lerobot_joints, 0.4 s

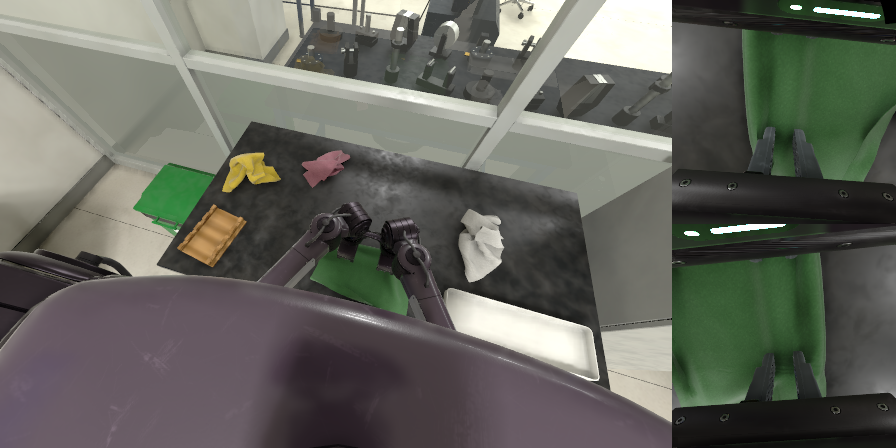R joints -2 1 -27 91 1 -88 -61, 398 -59 825, 0 0 -100, 100 -6 0, 20. L joints 1 0 -24 88 -21 -89 -48, 404 51 826, -1 0 -100, -100 5 1, 20. Torso joints 866. Base. Head 15 62. Camera 116 17 1558, 45 12 -88, 26 -97 0
{"right_j1.pos": -2.2, "right_j2.pos": 1.1, "right_j3.pos": -27.1, "right_j4.pos": 90.6, "right_j5.pos": 1.2, "right_j6.pos": -88.2, "right_j7.pos": -60.8, "right_grip.pos": 18, "left_j1.pos": 0.5, "left_j2.pos": 0.4, "left_j3.pos": -24.0, "left_j4.pos": 88.0, "left_j5.pos": -21.4, "left_j6.pos": -88.6, "left_j7.pos": -47.6, "left_grip.pos": 18, "t1.pos": 866.4, "forward.pos": 0.0, "left.pos": 0.0, "turn_left.pos": 0.0, "pan.pos": 15.0, "tilt.pos": 62.0}

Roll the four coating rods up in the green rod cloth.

{"right_j1.pos": -2.4, "right_j2.pos": 1.2, "right_j3.pos": -27.0, "right_j4.pos": 94.2, "right_j5.pos": 1.0, "right_j6.pos": -91.6, "right_j7.pos": -60.6, "right_grip.pos": 41, "left_j1.pos": -0.4, "left_j2.pos": -0.6, "left_j3.pos": -22.7, "left_j4.pos": 91.7, "left_j5.pos": -22.1, "left_j6.pos": -92.1, "left_j7.pos": -48.2, "left_grip.pos": 41, "t1.pos": 866.5, "forward.pos": -0.1, "left.pos": 0.0, "turn_left.pos": 0.0, "pan.pos": 15.0, "tilt.pos": 62.0}
